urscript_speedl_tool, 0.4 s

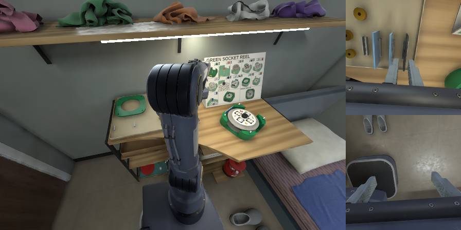R 420 467 -350, 0 100 0, 20 0 -98, 110. L 115 445 468, 1 100 0, 97 -1 23, 18. Base. Head 78 47. Camera 1309, 0 73 68, 100 0 0

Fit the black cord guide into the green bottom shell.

speedl(in_tool([0.000, 0.000, 0.000, 0.00, 0.00, 0.00]), a=5) # right
rq_move(0) # right
speedl(in_tool([0.000, 0.003, 0.001, 0.00, 0.00, 0.00]), a=5) # left
rq_move(214) # left
set_base([0.000, 0.000, 0.000])
set_head([0.00, 0.00])
